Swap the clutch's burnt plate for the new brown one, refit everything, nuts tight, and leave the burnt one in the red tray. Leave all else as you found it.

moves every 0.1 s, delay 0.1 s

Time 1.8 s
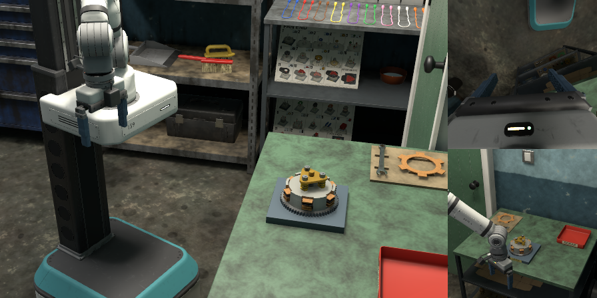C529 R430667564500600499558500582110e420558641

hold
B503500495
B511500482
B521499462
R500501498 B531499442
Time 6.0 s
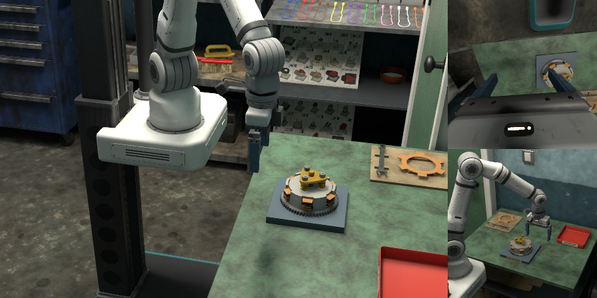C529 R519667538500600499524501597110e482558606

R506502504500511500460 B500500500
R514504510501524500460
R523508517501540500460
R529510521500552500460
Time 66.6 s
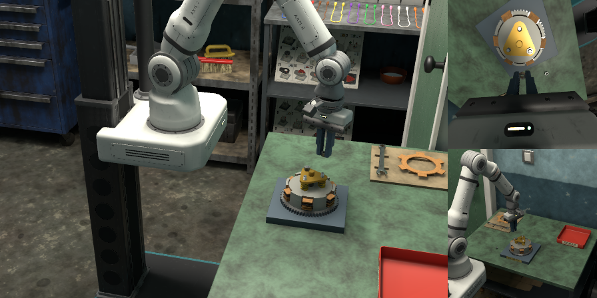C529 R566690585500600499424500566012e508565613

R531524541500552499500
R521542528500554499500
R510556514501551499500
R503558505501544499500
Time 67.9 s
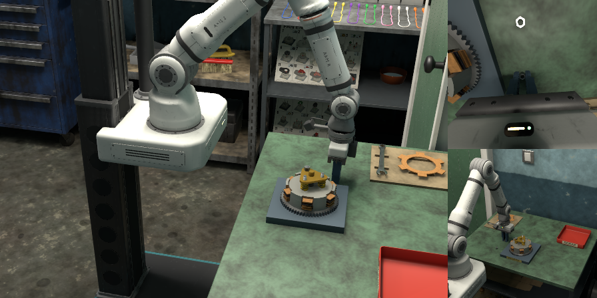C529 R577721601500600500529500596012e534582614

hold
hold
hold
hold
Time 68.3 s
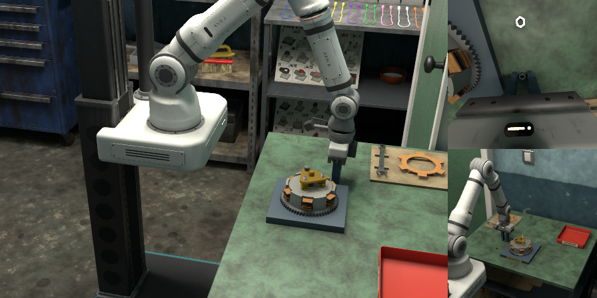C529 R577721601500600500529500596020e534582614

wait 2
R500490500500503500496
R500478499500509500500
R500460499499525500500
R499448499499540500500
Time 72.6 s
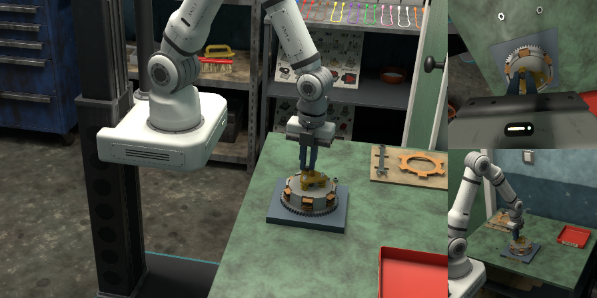C529 R553698576500600499596500470012e507565608

R500500500501442500500
R500500500500441500500
R500500500500441500500
R500500500500441500500
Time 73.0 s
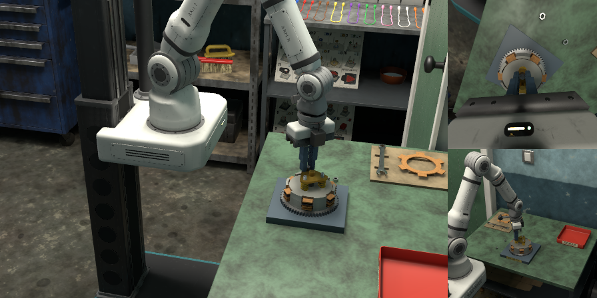C529 R553698576500600500587500549012e507565608

R500500500501441500500
R500500500501441500500
R500500500501441500500
R500499500500441500500
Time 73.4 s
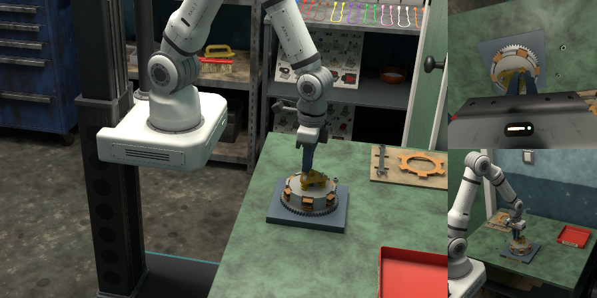C529 R553698576500600500523500597012e507565608

R500499500501442500500
R500500500501442500500
R500500501501442500500
R500500501500441500500
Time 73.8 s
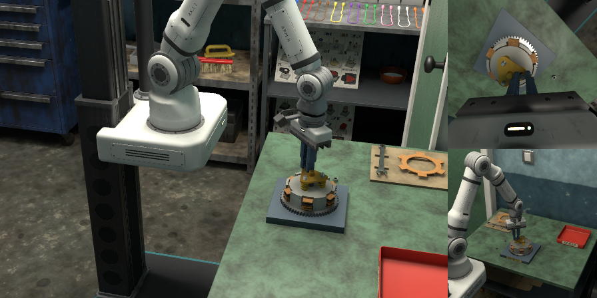C529 R553697576500600500444500583012e507565608

R500500501500441500500
R500500501501441500500
R500500501501442500500
R500500501501442500500
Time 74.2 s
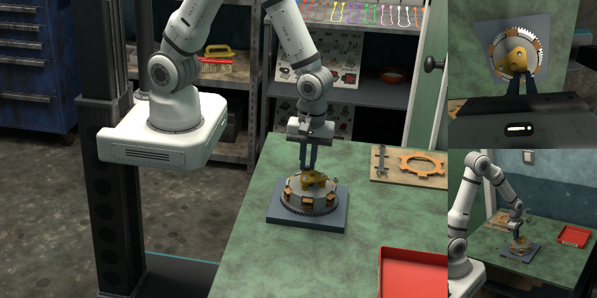C529 R553697576500600500401500515012e507565608

R500500501501443500500
R500499501501451500500
R500499501501461500500
R500500501500478499500
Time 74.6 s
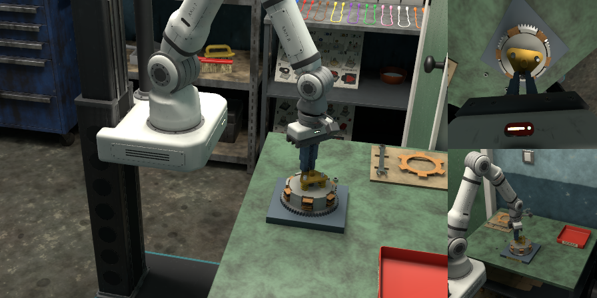C529 R553697576500600500417499445012e507565608

R500500501500491499500
hold
hold
R500500501501501500510
R500500501501501500504
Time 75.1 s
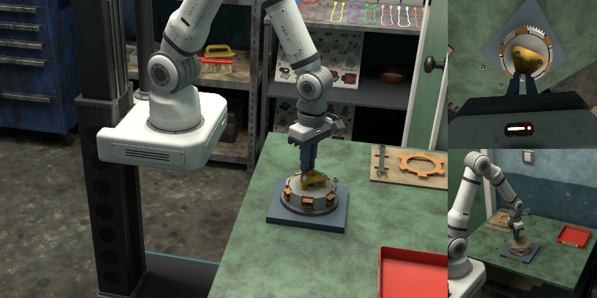C529 R553697576500600499425500433012e506565608

hold
hold
hold
hold
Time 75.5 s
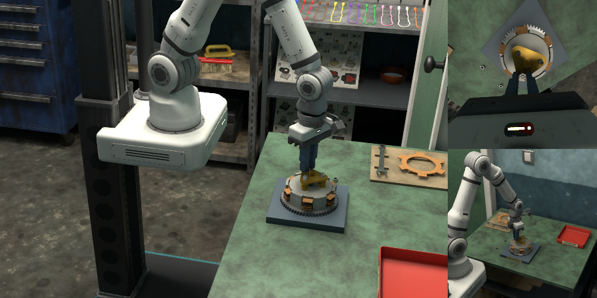C529 R553697577500600500425500434016e507565608

R500498500500502500500
R500494500500512500500
R500490499500525500500
R499491500499540500500
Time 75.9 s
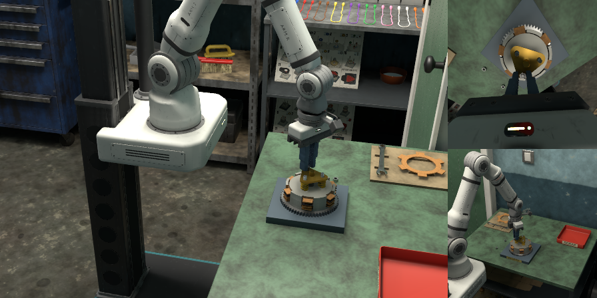C529 R553696577500600500418500442016e506565608

R499495500500552501500
R500499500500558501500
R501500499500560500500
R500500500499560500500
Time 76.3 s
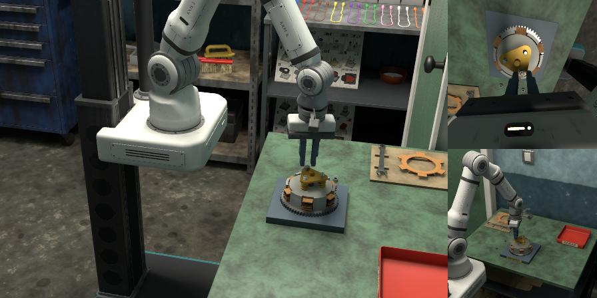C529 R553694576500600500401500511016e505564609

R500500501500560500500
R500500501500560500500
R500500500500560500500
R500500500500560500500
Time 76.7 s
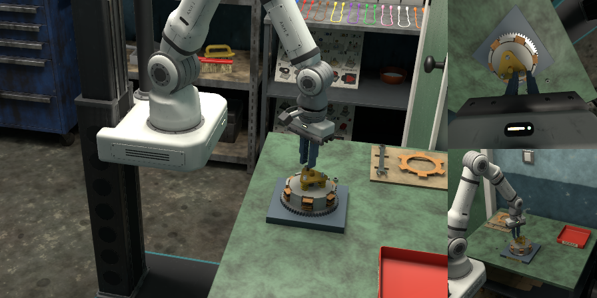C529 R553694577500600500443500582016e505564609

R500500500500560500500
R500500500500560501500
R500500500500560501500
R500500500500560500500
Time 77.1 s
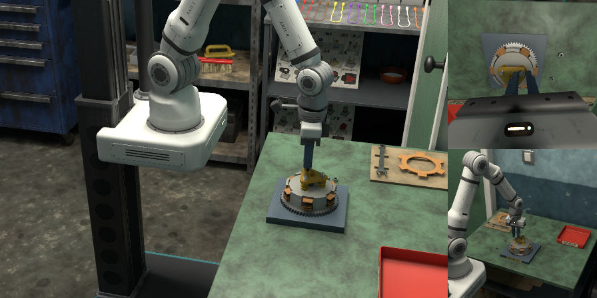C529 R553694577500600500523500597016e505564609

R499500500499560500500
R499500500500560500500
R500500500500560500500
R500500500500560500500
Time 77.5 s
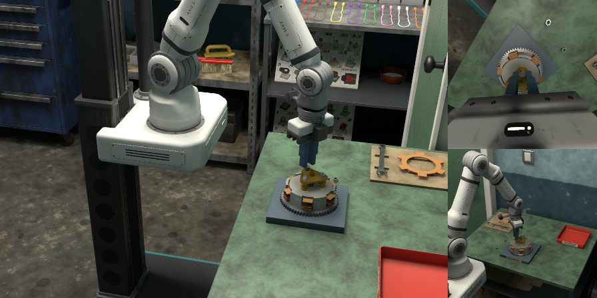C529 R553694577500600500588500547016e505564609

R500500500500559500500
R500500500500560500500
R500500500500560500500
R500500500499560500500
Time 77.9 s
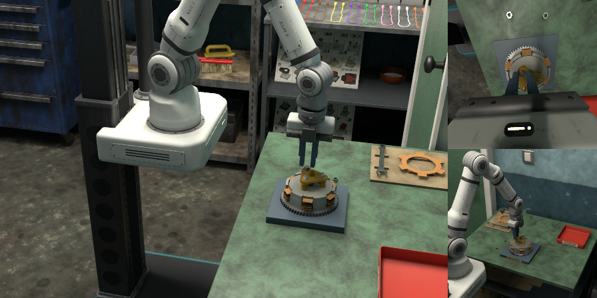C529 R553695577500600500594500465016e505564609

R500500501499559500500
R500500500500557500500
R500501500500551500500
R500505500500533500500
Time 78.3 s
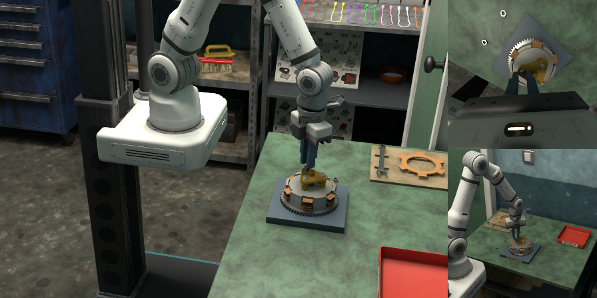C529 R553695577500600500539500408016e505564609

R500509501
R500508500
R500503500500500500500
hold
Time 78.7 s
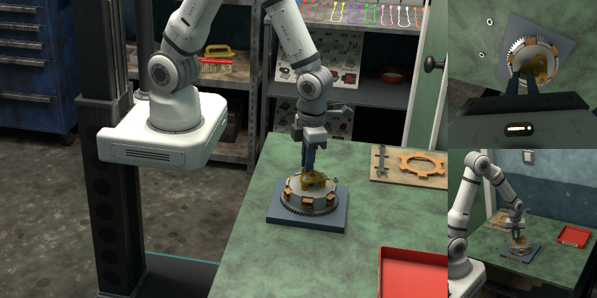C529 R553698577500600500520500402016e506565608

R499499500
hold
hold
R500500500500500500484
hold
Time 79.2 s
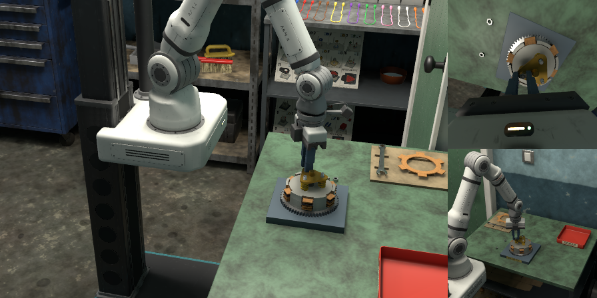C529 R553697577500600500520500402016e506565608

hold
hold
hold
hold
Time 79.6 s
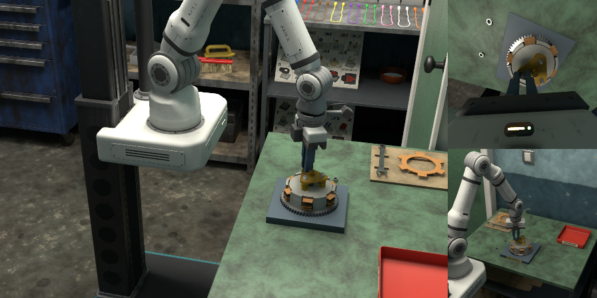C529 R553697576500600500519500402012e506565608

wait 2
R500500501500485500500
R500500501500469500500
R500500501500454500500
R500500501501445500500
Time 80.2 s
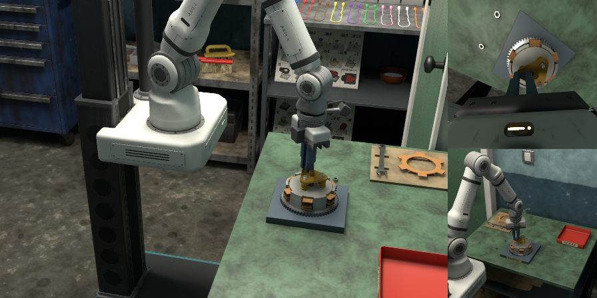C529 R553697576500600500545499411012e506565608

R500500501501440500500
R500500501500439500500
R500500501500439500500
R500500501500439500500
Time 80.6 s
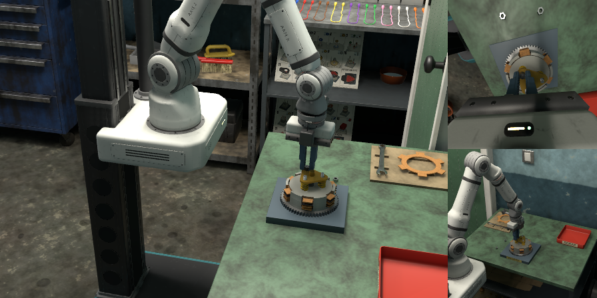C529 R553697576500600500597500474012e506565608

R500500501501439500500
R500500501501439500500
R500500501500439500500
R500500501500439500500
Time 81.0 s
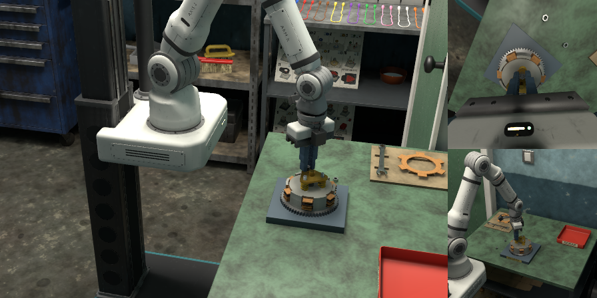C529 R553697576500600500583500556012e506565608

R500500501500439500500
R500500501500440500500
R500500501501440500500
R500500501501439500500
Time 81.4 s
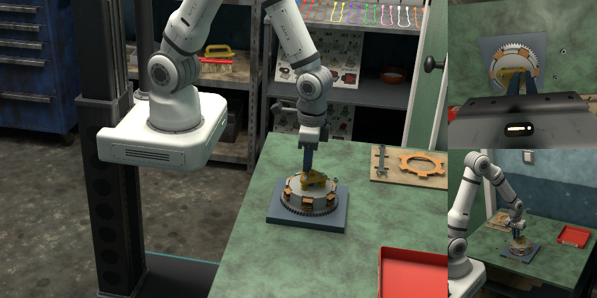C529 R553697576500600500512500599012e506565608

R499500500500439500500
R500500500500439500500
R500500500500440500500
R500500500500440500500
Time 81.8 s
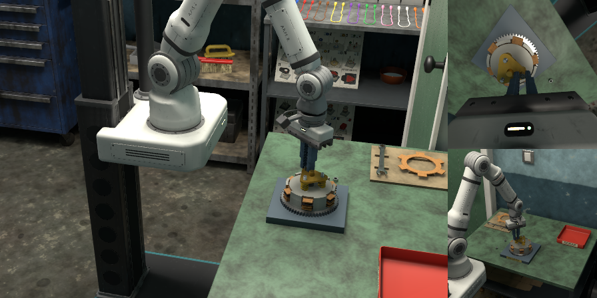C529 R553697576500600500433500574012e506565608

R500500500500439500500
R500500500500439500500
R500500500500439500500
R500500500501441500500
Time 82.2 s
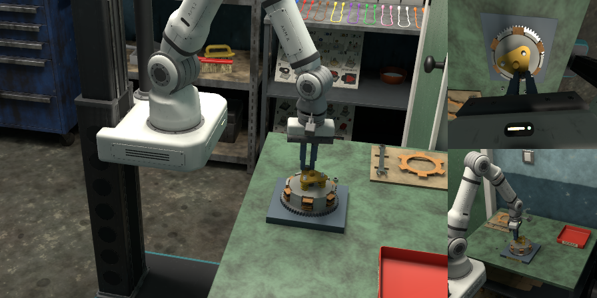C529 R553697577500600500400500498012e506565608

R500500500501448500500
R500500500500459500500
R500500500500476500500
hold
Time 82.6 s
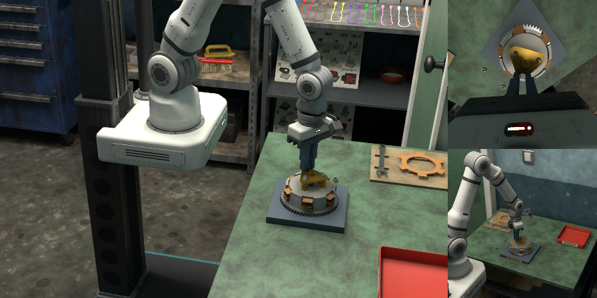C529 R553697577500600500423500436012e506565608

hold
hold
R500500500500500500510
R500500500500500500504
hold
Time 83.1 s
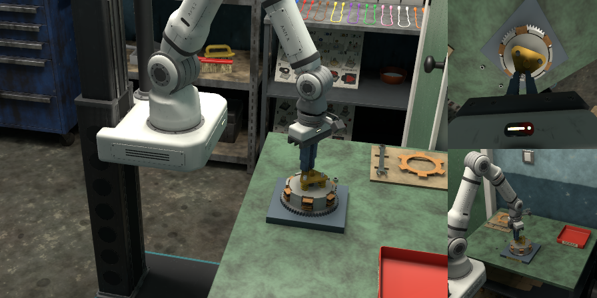C529 R553697576500600500425500434013e506565608

hold
R500497500500507500500
R500492500500519500500
R500491500500533500500
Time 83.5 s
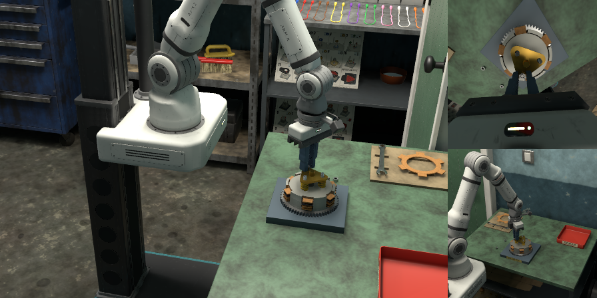C529 R553696576500600500421500439016e506565608

R500494500500547500500
R500498500500555500500
R500499500500559501500
R500500500500559501500
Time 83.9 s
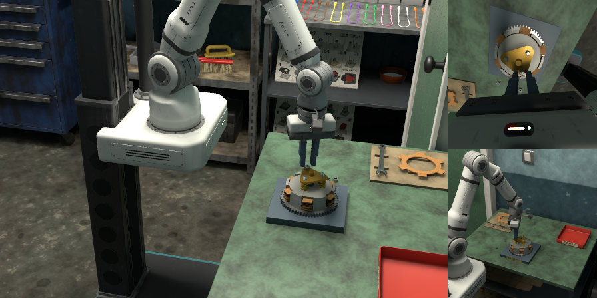C529 R553694577500600500400500501016e504564609

R500500500499560500500
R500500500499560500500
R500500500500560500500
R500500500500559500500
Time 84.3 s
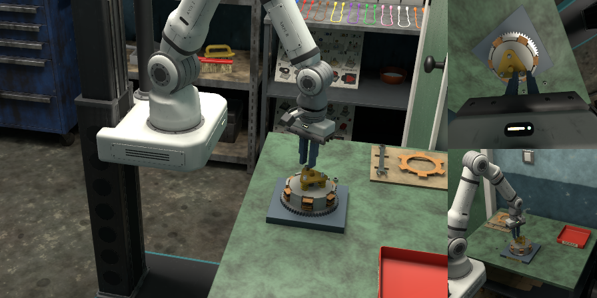C529 R553694577500600500434500576016e504564609

R500500500500559500500
R500499501500559500500
R500500500500560500500
R500500500500560500500
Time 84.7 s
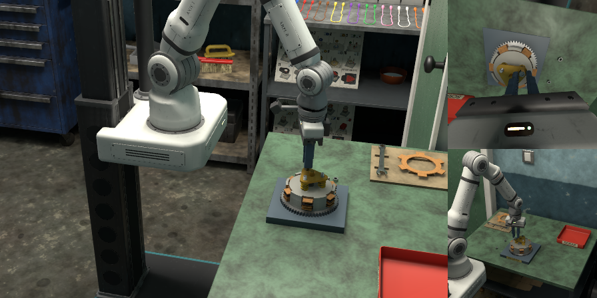C529 R553694577500600500512500599016e504564609

R500500500500559500500
R500500500500559500500
R500500500500560501500
R500500500500560501500
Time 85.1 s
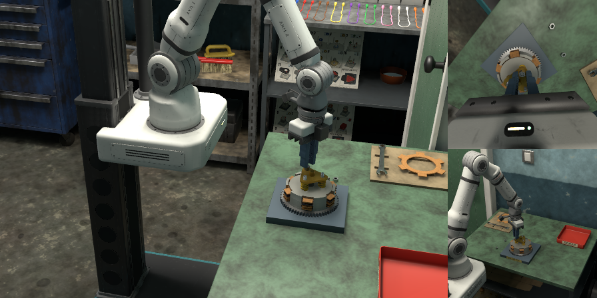C529 R553694577500600500582500557016e505564609

R500500500500559500500
R499500500500559500500
R499500500500560500500
R500500500499560500500
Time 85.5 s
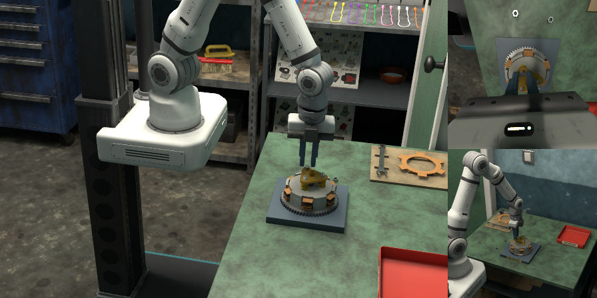C529 R553694577500600500597500477016e505564609

R500500500499559500500
R500500500500558500500
R500500500500557500500
R500503500500544500500
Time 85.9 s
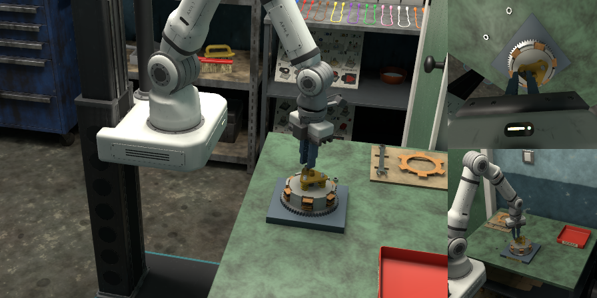C529 R553695577500600500549500413016e505564609

R500507501500524500500
R500508500500508500500
R500505500
hold
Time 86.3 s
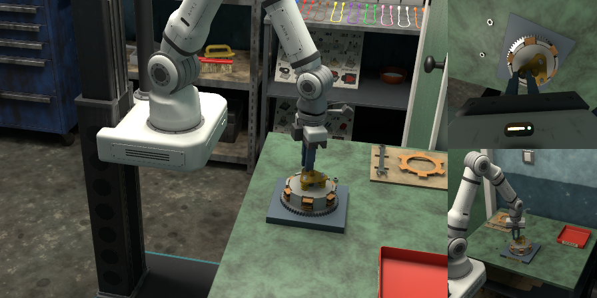C529 R553697577500600500519500402016e506565608

hold
hold
R500500500500500500484
hold
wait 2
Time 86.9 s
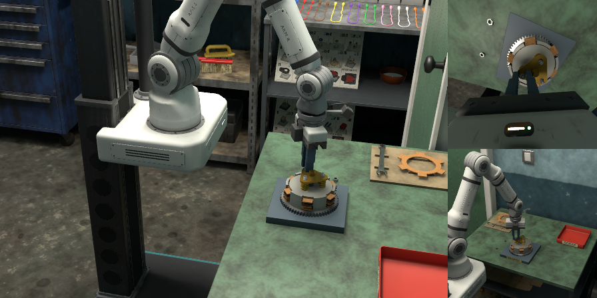C529 R553697577500600500520500402014e506565608

hold
hold
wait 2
R500500501500485500500
R500499501500469500500
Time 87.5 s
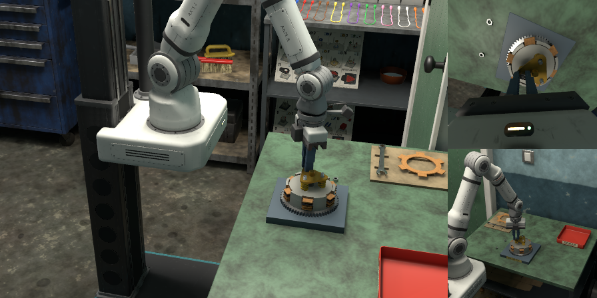C529 R553697576500600500521500402012e506565608

R500499501500454500500
R500499500500445500500
R500499500500440500500
R500499500500439500500
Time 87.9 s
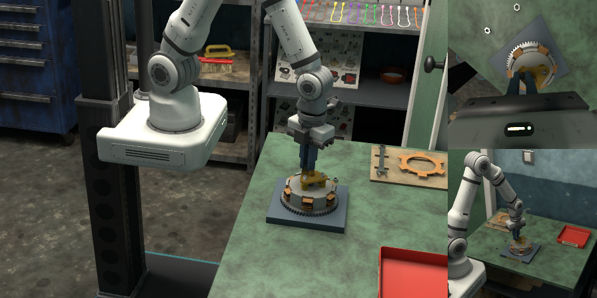C529 R553697576500600500577500436012e506565608

R500499500501440500500
R500499500501440500500
R500499500501439500500
R500499500500439500500
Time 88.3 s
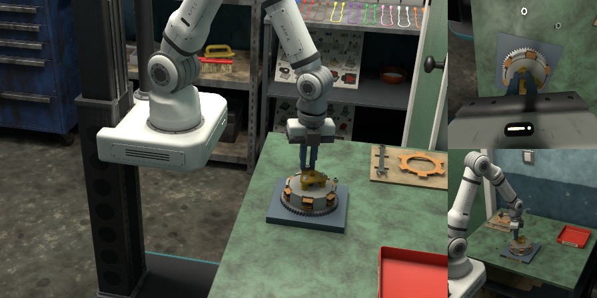C529 R553697576500600500599500516012e506565608

R500499500500439500500
R500499500500439500500
R500499500500439500500
R500499500501440500500
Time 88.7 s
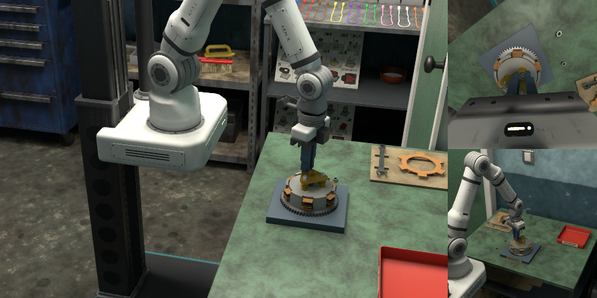C529 R553697576500600500552500585012e506565608

R500499500501440500500
R500499500501439500500
R500499500500439500500
R500499500500439500500
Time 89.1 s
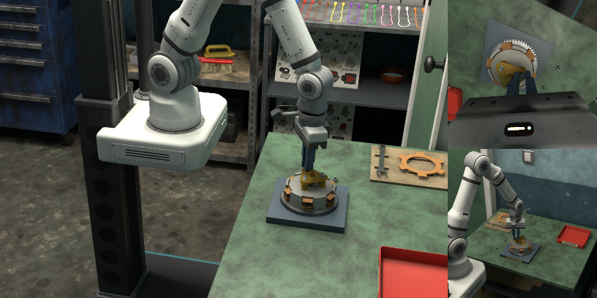C529 R553697576500600500470500595012e506565608

R500499500500439500500
R500499500501439500500
R500499500501440500500
R500499500501440500500
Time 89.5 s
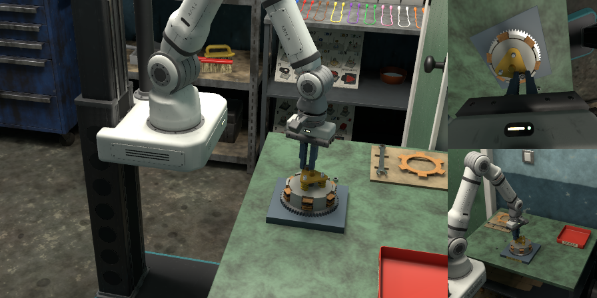C529 R553697576500600500408500539012e506565608

R500499500501439499500
R500499500501440499500
R500499500500449500500
R500499500500460500500
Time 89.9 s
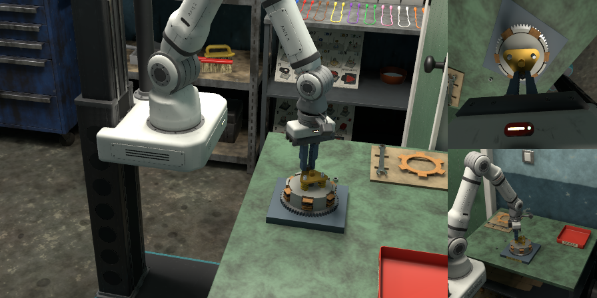C529 R553697576500600500409500458012e506565608

R500500500500476500500
hold
hold
hold
